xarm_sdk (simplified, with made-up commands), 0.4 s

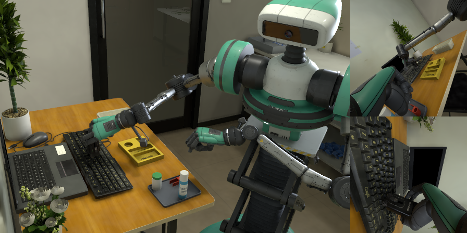R 418 -575 93, -12 -78 -62, 98 -20 5, 40, tips 15 19 124, 23 74 126, 6 74 126, -10 43 55, -22 42 51. L 286 -229 111, 20 -49 -85, -31 79 -53, 0, tips 21 -44 80, 17 -47 124, 6 -44 74, -10 -41 66, -22 -38 60. Base. Camera 1193 248 760, -76 -46 -45, -54 84 5
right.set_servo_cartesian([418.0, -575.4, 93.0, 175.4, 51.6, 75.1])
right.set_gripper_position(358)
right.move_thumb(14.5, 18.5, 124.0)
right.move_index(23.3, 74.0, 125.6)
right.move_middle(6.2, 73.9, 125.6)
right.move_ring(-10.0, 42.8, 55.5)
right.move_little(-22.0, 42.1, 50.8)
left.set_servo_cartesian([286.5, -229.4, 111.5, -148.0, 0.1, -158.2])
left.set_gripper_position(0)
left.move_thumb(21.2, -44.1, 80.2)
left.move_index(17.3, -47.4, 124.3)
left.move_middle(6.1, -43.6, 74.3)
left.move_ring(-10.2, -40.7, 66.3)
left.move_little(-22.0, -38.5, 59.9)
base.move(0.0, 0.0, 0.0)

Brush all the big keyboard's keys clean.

right.set_servo_cartesian([467.7, -481.3, 91.9, 175.5, 51.3, 75.3])
right.set_gripper_position(227)
right.move_thumb(17.7, 48.4, 115.7)
right.move_index(22.2, 58.5, 121.4)
right.move_middle(5.4, 59.0, 121.0)
right.move_ring(-10.2, 42.3, 56.1)
right.move_little(-21.5, 41.6, 51.3)
left.set_servo_cartesian([286.8, -229.6, 111.8, -148.0, 0.0, -158.2])
left.move_thumb(21.5, -44.2, 80.4)
left.move_index(17.1, -46.6, 124.5)
left.move_middle(5.8, -44.0, 74.6)
left.move_ring(-10.1, -40.8, 66.8)
left.move_little(-22.1, -38.8, 60.3)
base.move(-0.1, 0.1, 0.0)
